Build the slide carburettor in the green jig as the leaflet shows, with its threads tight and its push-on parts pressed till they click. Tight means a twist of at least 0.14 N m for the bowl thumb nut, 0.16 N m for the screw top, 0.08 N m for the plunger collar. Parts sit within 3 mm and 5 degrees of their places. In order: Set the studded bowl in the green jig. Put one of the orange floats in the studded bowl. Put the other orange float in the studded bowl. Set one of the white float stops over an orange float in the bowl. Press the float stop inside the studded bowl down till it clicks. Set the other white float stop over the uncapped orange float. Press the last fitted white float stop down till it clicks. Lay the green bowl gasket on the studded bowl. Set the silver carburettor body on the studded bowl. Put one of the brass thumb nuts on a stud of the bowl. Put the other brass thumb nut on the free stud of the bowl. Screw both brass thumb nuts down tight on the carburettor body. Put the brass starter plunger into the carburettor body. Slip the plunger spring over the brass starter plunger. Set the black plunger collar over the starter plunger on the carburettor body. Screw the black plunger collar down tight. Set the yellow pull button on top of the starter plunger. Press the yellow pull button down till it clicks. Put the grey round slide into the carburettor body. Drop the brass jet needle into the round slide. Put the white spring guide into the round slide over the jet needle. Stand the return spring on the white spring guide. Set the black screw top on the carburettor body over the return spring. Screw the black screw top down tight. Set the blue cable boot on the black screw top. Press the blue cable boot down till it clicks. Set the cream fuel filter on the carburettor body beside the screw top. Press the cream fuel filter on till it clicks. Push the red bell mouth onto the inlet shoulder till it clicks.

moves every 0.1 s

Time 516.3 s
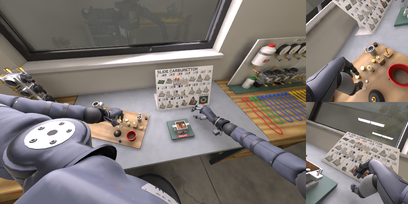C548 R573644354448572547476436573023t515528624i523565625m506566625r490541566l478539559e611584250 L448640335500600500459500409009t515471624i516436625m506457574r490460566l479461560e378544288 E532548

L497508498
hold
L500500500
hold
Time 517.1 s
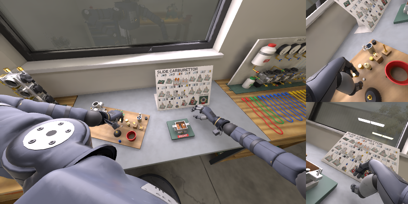C548 R573644354448572547476436573023t515528624i523565625m506566625r490541566l478539559e611584250 L448644334500600499461500408009t515471624i516436625m506457574r490460566l479461560e378546291 E532548

L503515498
L501515500
L500511500
L500505500
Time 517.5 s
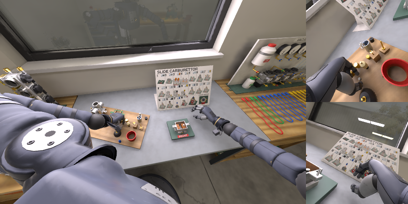C548 R573644354448572547476436573023t515528624i523565625m506566625r490541566l478539559e611584250 L449649333500600499462500408009t515471624i516436625m506457574r490460566l479461560e380549296 E532548

hold
L500501499t500495499i500503499
Lt501488497i501511497m500500497r500500497l500500498
Lt502483495i502515495l501500497
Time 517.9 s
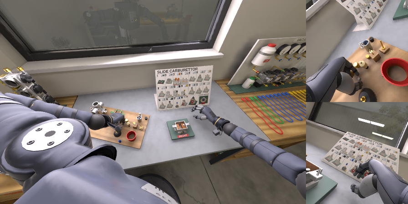C548 R573644354448572547476436573023t515528624i523565625m506566625r490541566l478539559e611584250 L449650334500600500462500408003t515466623i516440624m506457573r490460566l479461559e380549296 E532548

Lt501490497i501509497m500500497r500500497
Lt500498500i500501500m500500497r500500497l501499497
Lt500503501i500497501m500500497r500500497
Lm500500497l500500498
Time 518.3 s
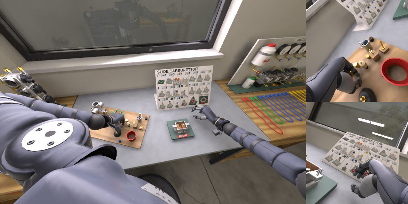C548 R573644354448572547476436573023t515528624i523565625m506566625r490541566l478539559e611584250 L449650333500600499462500408000t515463623i516442624m506457569r490460561l479460555e380549296 E532548

Lt500501501i499499501r500499498l500499498
Lm500499499l500499499
hold
Lt500499500i500501500r500499500l500500501
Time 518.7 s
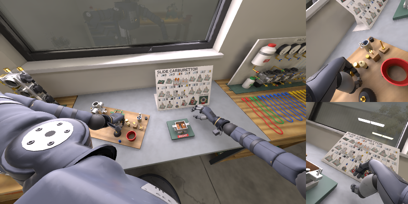C548 R573644354448572547476436573023t515528624i523565625m506566625r490541566l478539559e611584250 L449650334500600500461500408001t515464624i516441624m506456567r490459560l479459554e380549296 E532548

Lt500498500m500500501
hold
Li500502500
hold
Lt500498499
Lt500497499i500503499
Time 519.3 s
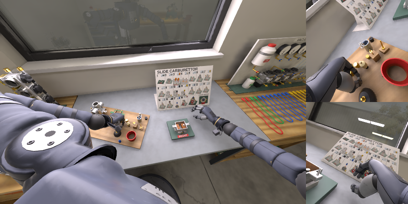C548 R573644354448572547476436573023t515528624i523565625m506566625r490541566l478539559e611584250 L449650334500600500461500408000t515463624i516442625m506456568r490459560l478460555e380549296 E532548

Lr500500501
hold
L500500500
L500500500500499500500
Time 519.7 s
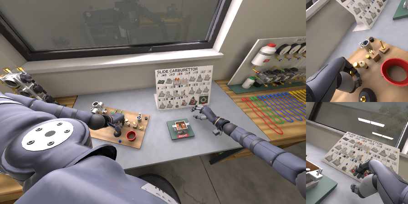C548 R573644354448572547476436573023t515528624i523565625m506566625r490541566l478539559e611584250 L449650334500600500462500408000t515463624i516442625m506456568r490459561l478460555e380549296 E532548

L500499500
hold
L500498500
hold
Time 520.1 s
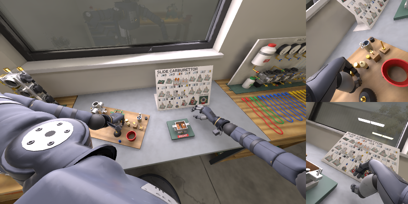C548 R573644354448572547476436573023t515528624i523565625m506566625r490541566l478539559e611584250 L449650334500600500462500407000t515463624i516442625m506456568r490459561l478460555e380549296 E532548

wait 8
L500499500
L500498500
L500498499
L500498500
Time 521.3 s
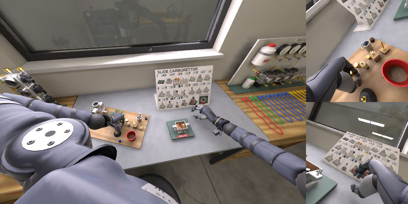C548 R573644354448572547476436573023t515528624i523565625m506566625r490541566l478539559e611584250 L449649333500600500462500407000t515463624i516442625m506456568r490459561l478460555e380548295 E532548

hold
L500499500
hold
hold
L500491500
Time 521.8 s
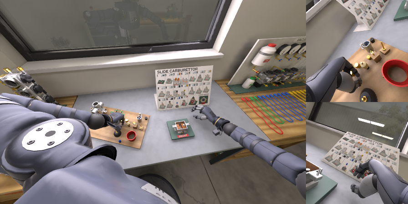C548 R573644354448572547476436573023t515528624i523565625m506566625r490541566l478539559e611584250 L449648333500600500462500407000t515463624i516442625m506456568r490459561l478460555e380548295 E532548

L502482501
L508476507
L516475516500499500500
L527482527500497500500
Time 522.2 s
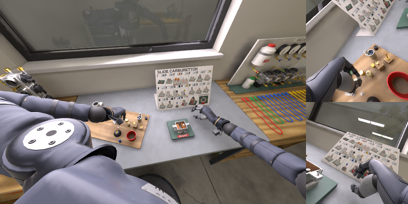C548 R573644354448572547476436573023t515528624i523565625m506566625r490541566l478539559e611584250 L454638338500600500463500407000t515463624i516442625m506456568r490459561l478460555e379546294 E532548

L536491535500496500500
L539496540500496500500
L540496540500496500500
L539495539500496500500
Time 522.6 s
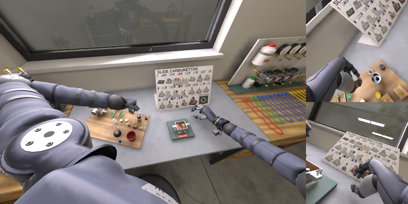C548 R573644354448572546476436573023t515528624i523565625m506566625r490541566l478539559e611584249 L470636354500600499469499405000t515463624i516442625m506456568r490459561l478460555e389553311 E532548

L540494538501496500500
L540495537501496500500e539508539
L542495535500496500500e541507536
L546494527500495500500e543507533
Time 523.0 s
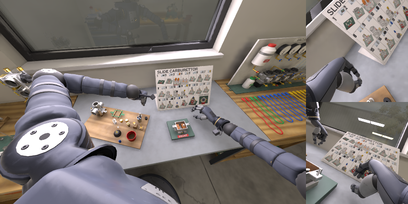C548 R573644354449572547476436573023t515528624i523565625m506566625r490541566l478539559e611584249 L488634370500600499475499403000t515463624i516442625m506456568r490459561l478460555e404558328 E532548

L550495514500495500500t501498500e546509530
L551494497501495500500e545506526
L548494481501495500500e544507521
L543494468501495500500e543506517
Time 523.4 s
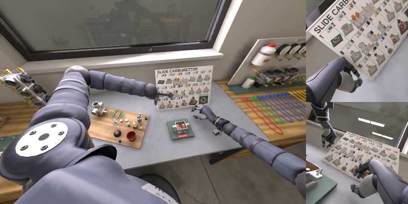C548 R573644354448572547476436573023t515528624i523565625m506566625r490541566l478539559e611585250 L506632369500600499481499402000t515463624i516442625m506456568r490459561l478460555e423561339 E532548

L539495461500495500500
L536495459500496500500
L535495458500496500500
L536495458500496500500e548508507
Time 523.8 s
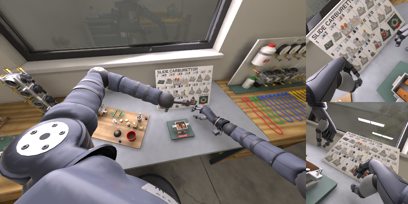C548 R573644354448572547476436573023t515528624i523565625m506566625r490541566l478539559e611585250 L522630352501600500488500401000t516463624i516442625m506456568r490459561l478460555e442565344 E532548

L536496457500496500500e552508504
L535497458500496500500e553509500
L532501461500496500500
L524511471
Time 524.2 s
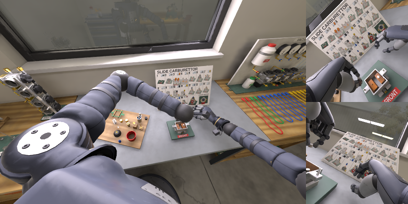C548 R573644354448572547476436573023t515528624i523565625m506566625r490541566l478539559e611584250 L538629333501600500494500400000t516463624i516442625m506456568r490459561l478460555e463569344 E532548

L515522482499499500500
L506523493
L501518499
L500510500
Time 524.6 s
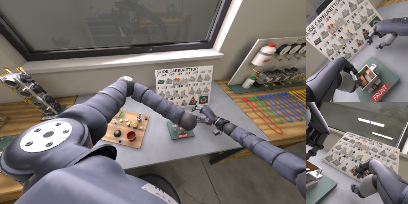C548 R573644354448572547476436573023t515528624i523565625m506566625r490541566l478539559e611584250 L541638330501600499495499400000t516463624i516442625m506456568r490459561l478460555e469575342 E532548

hold
hold
hold
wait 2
L499500499
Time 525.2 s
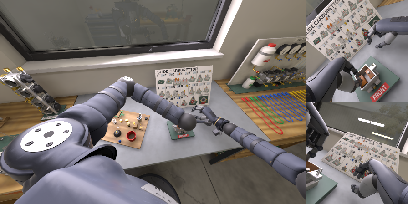C548 R573644354448572547476436573023t515528624i523565625m506566625r490541566l478539559e611584250 L541638330501600499495499400000t516463624i516442625m506456568r490459561l478460555e469575342 E532548

L499502499
L500503499
L500502499
L500501499
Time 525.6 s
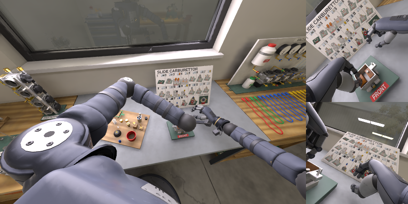C548 R573644354448572547476436573023t515528624i523565625m506566625r490541566l478539559e611584250 L541639329501600499495499400000t516463624i516442625m506456568r490459561l478460555e469576342 E532548

hold
hold
Lt500498499
hold
hold
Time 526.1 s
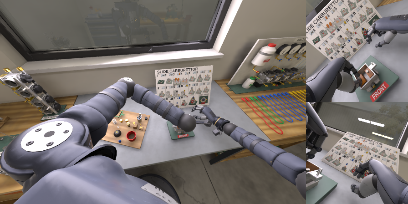C548 R573644354448572547476436573023t515528624i523565625m506566625r490541566l478539559e611584250 L541639329501600499495499400000t516463624i516442625m506456568r490459561l478460555e469576342 E532548

L500500500500500499500
L500501500
L500502500
L500502500
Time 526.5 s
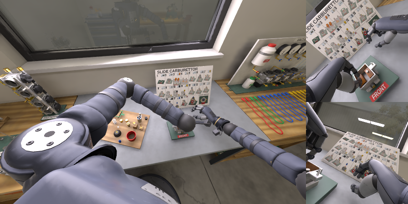C548 R573644354448572547476436573023t515528624i523565625m506566625r490541566l478539559e611584250 L541640329502600499495499400000t515463624i516442625m506456568r490459561l478460555e469576342 E532548

L500502499
L500502499
L500503500
hold
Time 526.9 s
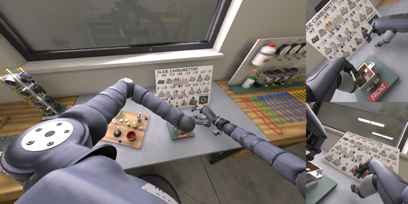C548 R573644354448572547476436573023t515528624i523565625m506566625r490541566l478539559e611584250 L541641329502600499495499400000t515463624i516442625m506456568r490459561l478460555e469577341 E532548

hold
hold
Lt500499500i500501500
Lt499500500i500501500
Lt500502500i500498500
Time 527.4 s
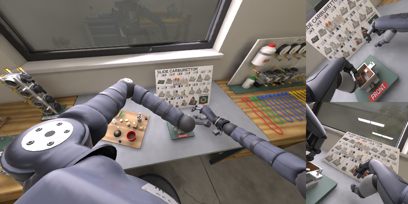C548 R573644354448572547476436573023t515528624i523565625m506566625r490541566l478539559e611584250 L541641329502600499495499400000t515464624i516442625m506456568r490459561l478460555e469577341 E532548

Lt500502500i500498500
Li500498500
Lt500503500m500500501r500500501l500500501
Lt500503500i499498500m500501503r500500502l500500502
